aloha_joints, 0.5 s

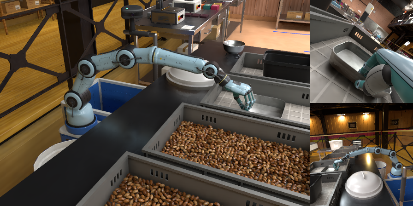R joints -97 27 35 37 -8 26 10, 136 964 929, -2 31 -95, -3 95 31, 2, tips 18 44 148, 25 65 151, 6 63 147, -15 62 144, -32 63 129. Camera 1512 1085 1657, -80 -36 -47, -41 91 -1
[-1.685, 0.478, 0.608, 0.639, -0.139, 0.457, 0.171, 0.02, 0.018, 0.044, 0.148, 0.025, 0.065, 0.151, 0.006, 0.063, 0.147, -0.015, 0.062, 0.144, -0.032, 0.063, 0.129]

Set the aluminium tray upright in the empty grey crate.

[-1.685, 0.477, 0.609, 0.640, -0.139, 0.454, 0.171, 0.29, 0.018, 0.029, 0.148, 0.025, 0.082, 0.149, 0.005, 0.082, 0.149, -0.015, 0.077, 0.144, -0.033, 0.081, 0.130]
